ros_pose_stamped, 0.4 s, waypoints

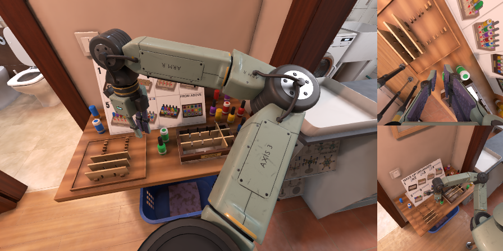R 576 161 124, 0 -1 -100, 92 -40 0, 16. Base. Camera 238 1 476, 72 1 -70, 1 -100 0
pose: {position: {x: 0.5761, y: 0.1609, z: 0.1242}, orientation: {x: 0.836, y: 0.549, z: -0.005, w: 0.006}}
gripper: {position: 0.0160}
base: {forward: 0.0000, left: 0.0000, turn_left: 0.000}

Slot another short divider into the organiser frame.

pose: {position: {x: 0.5316, y: 0.2909, z: 0.1172}, orientation: {x: 0.690, y: 0.724, z: 0.000, w: 0.000}}
base: {forward: -0.0001, left: 0.0001, turn_left: 0.000}
